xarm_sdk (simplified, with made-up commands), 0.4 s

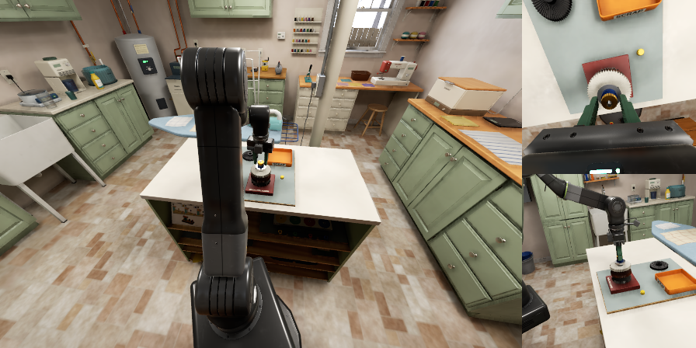R 512 -250 167, 0 0 -100, -56 -83 0, 39. Camera -90 -30 669, 70 -26 -67, -35 -94 0
arm.set_servo_cartesian([511.9, -250.1, 166.6, -179.9, -0.1, -34.4])
arm.set_gripper_position(301)

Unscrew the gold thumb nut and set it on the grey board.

arm.set_servo_cartesian([512.1, -250.8, 166.1, -180.0, 0.1, -63.6])
